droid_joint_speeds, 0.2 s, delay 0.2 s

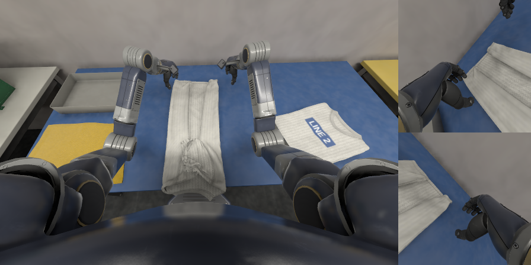R joints 7 47 -17 78 10 -81 -1, 651 -156 147, 11 -7 -99, 97 21 10, 55, tips 15 12 125, 21 82 126, 4 82 125, -13 83 121, -28 85 109. L joints 17 46 -29 84 26 -80 0, 621 131 146, 10 -4 -99, -94 33 -11, 55, tips 15 -12 124, 21 -82 125, 4 -82 125, -13 -82 122, -28 -84 109. Torso joints 559. Base. Head 0 62. Camera 98 0 601, 47 0 -88, 0 -100 0

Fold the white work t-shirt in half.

[-0.25, 0.20, 0.01, -0.62, -0.01, 0.40, 0.17, 0.39, 0.000, -0.005, 0.000, 0.000, 0.000, 0.000, 0.000, 0.000, 0.000, 0.000, 0.006, 0.000, 0.000, 0.000, 0.000, -0.17, 0.24, 0.05, -0.70, -0.08, 0.38, 0.05, 0.39, 0.000, 0.007, 0.000, 0.000, -0.005, 0.000, 0.000, -0.005, 0.000, 0.000, 0.000, 0.000, 0.002, -0.006, 0.000, 0.000, 0.000, 0.000, 0.00, 0.00, 0.00]
